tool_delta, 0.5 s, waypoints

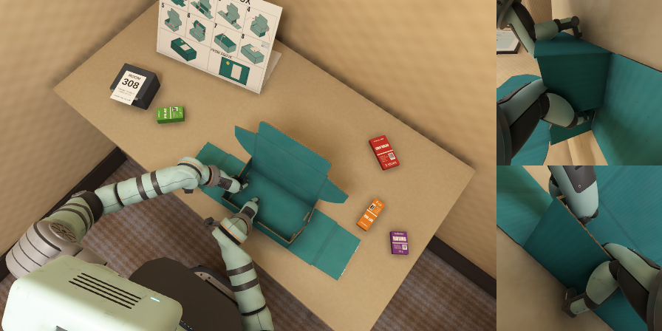R -9 1138 287, 2 100 5, 57 -5 82, 29, tips 13 10 91, 13 68 91, 5 37 63. L -35 1117 394, 37 76 54, -82 0 57, 0, tips 11 -33 104, 16 -44 105, 3 -44 105. Base. Camera 1144, -1 93 37, 100 1 0

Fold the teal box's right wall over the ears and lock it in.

R478508407495502501499t500500500i500500500m499500499 L504501505500499500500t505484494i500508496m500506497 B500500500
